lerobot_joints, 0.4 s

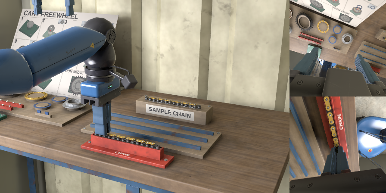R joints 19 -8 108 0 -100 -100, 371 -318 52, 1 -1 -100, -99 17 -1, 6. L joints -28 50 65 0 -115 28, 615 -66 295, 0 0 -100, 0 -100 0, 94. Torso joints 806. Base. Camera -433 -676 420, 91 29 -31, 30 -95 0
{"right_j1.pos": 19.4, "right_j2.pos": -7.6, "right_j3.pos": 107.8, "right_j4.pos": -0.1, "right_j5.pos": -99.7, "right_j6.pos": -99.6, "right_grip.pos": 6, "left_j1.pos": -27.8, "left_j2.pos": 50.3, "left_j3.pos": 64.7, "left_j4.pos": 0.0, "left_j5.pos": -115.0, "left_j6.pos": 27.8, "left_grip.pos": 100, "t1.pos": 805.9, "forward.pos": 0.0, "left.pos": 0.0, "turn_left.pos": 0.0}

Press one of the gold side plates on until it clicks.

{"right_j1.pos": 19.4, "right_j2.pos": -7.5, "right_j3.pos": 105.8, "right_j4.pos": -0.1, "right_j5.pos": -98.1, "right_j6.pos": -99.6, "right_grip.pos": 8, "left_j1.pos": -27.8, "left_j2.pos": 50.8, "left_j3.pos": 63.6, "left_j4.pos": 0.0, "left_j5.pos": -114.6, "left_j6.pos": 27.8, "left_grip.pos": 100, "t1.pos": 804.9, "forward.pos": 0.1, "left.pos": 0.0, "turn_left.pos": 0.0}
